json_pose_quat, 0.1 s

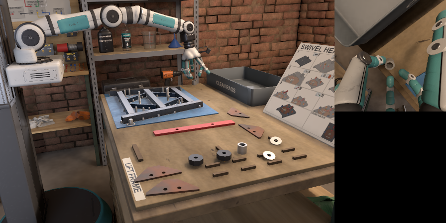R 834 70 66, 12 -12 -99, -99 0 -12, 40, tips 0 -28 146, 113 -36 129, 16 22 147, -17 23 147, -111 -36 131. Base. Camera 254 -1340 394, 27 90 -33, 95 -30 -4
{"arm": {"position": [0.834, 0.070, 0.066], "rotation": [0.001, 0.703, -0.706, 0.086], "gripper": 0.040, "thumb": [0.000, -0.028, 0.146], "index": [0.113, -0.036, 0.129], "middle": [0.016, 0.022, 0.147], "ring": [-0.017, 0.023, 0.147], "little": [-0.111, -0.036, 0.131]}, "base": [0.000, 0.000, 0.000]}

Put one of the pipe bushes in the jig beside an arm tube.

{"arm": {"position": [0.833, 0.070, 0.066], "index": [0.113, -0.036, 0.130], "middle": [0.016, 0.023, 0.147], "ring": [-0.017, 0.022, 0.147], "little": [-0.114, -0.037, 0.128]}}
